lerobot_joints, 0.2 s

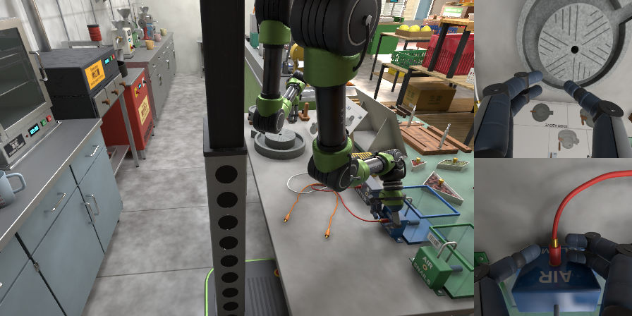R joints -30 9 71 -35 -100 -63, 448 -80 37, -3 -1 -100, -4 100 -1, 31, tips 0 -25 130, 12 23 130, -12 23 131. L joints 54 -10 117 -23 -75 -145, 263 546 192, 0 0 -100, 0 100 0, 29, tips 0 24 145, 12 -22 147, -12 -22 147. Torso joints 741. Base. Camera -148 -756 764, 8 85 -52, 100 -10 -1
{"right_j1.pos": -29.8, "right_j2.pos": 9.0, "right_j3.pos": 70.7, "right_j4.pos": -35.0, "right_j5.pos": -100.2, "right_j6.pos": -63.3, "right_grip.pos": 24, "right_thumb_x.pos": 0.0, "right_thumb_y.pos": -24.7, "right_thumb_z.pos": 129.9, "right_index_x.pos": 11.5, "right_index_y.pos": 23.1, "right_index_z.pos": 130.5, "right_middle_x.pos": -11.5, "right_middle_y.pos": 23.4, "right_middle_z.pos": 130.6, "left_j1.pos": 54.4, "left_j2.pos": -9.5, "left_j3.pos": 117.5, "left_j4.pos": -22.7, "left_j5.pos": -75.0, "left_j6.pos": -145.0, "left_grip.pos": 23, "left_thumb_x.pos": 0.0, "left_thumb_y.pos": 23.8, "left_thumb_z.pos": 145.4, "left_index_x.pos": 11.5, "left_index_y.pos": -22.4, "left_index_z.pos": 146.8, "left_middle_x.pos": -11.5, "left_middle_y.pos": -22.4, "left_middle_z.pos": 146.8, "t1.pos": 740.5, "forward.pos": 0.0, "left.pos": 0.0, "turn_left.pos": 0.0}

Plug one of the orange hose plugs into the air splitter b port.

{"right_j1.pos": -29.9, "right_j2.pos": 8.8, "right_j3.pos": 71.5, "right_j4.pos": -35.0, "right_j5.pos": -100.6, "right_j6.pos": -63.6, "right_grip.pos": 24, "right_thumb_x.pos": 0.0, "right_thumb_y.pos": -25.1, "right_thumb_z.pos": 129.7, "right_index_x.pos": 11.5, "right_index_y.pos": 22.6, "right_index_z.pos": 130.3, "right_middle_x.pos": -11.5, "right_middle_y.pos": 23.3, "right_middle_z.pos": 130.4, "left_j1.pos": 54.4, "left_j2.pos": -9.5, "left_j3.pos": 117.5, "left_j4.pos": -22.8, "left_j5.pos": -75.0, "left_j6.pos": -145.0, "left_grip.pos": 23, "left_thumb_x.pos": 0.0, "left_thumb_y.pos": 24.0, "left_thumb_z.pos": 145.4, "left_index_x.pos": 11.5, "left_index_y.pos": -22.1, "left_index_z.pos": 146.9, "left_middle_x.pos": -11.5, "left_middle_y.pos": -22.1, "left_middle_z.pos": 146.9, "t1.pos": 740.5, "forward.pos": 0.3, "left.pos": 0.0, "turn_left.pos": 0.0}
